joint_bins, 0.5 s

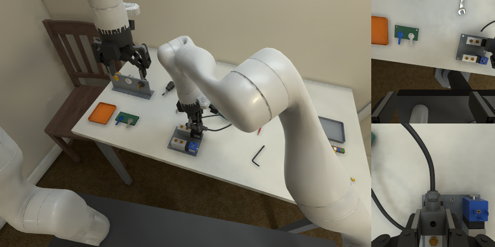R joints 58 51 24 64 -10 79 43, 461 42 871, -4 -25 -97, -99 16 0, 27. L joints -7 10 -22 83 4 88 165, 429 256 1120, 0 0 -100, 0 -100 0, 85. Camera 16 13 1496, 57 10 -81, 17 -98 0

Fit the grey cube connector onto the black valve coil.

128 130 127 130 128 124 128 40 128 128 128 128 128 128 128 255
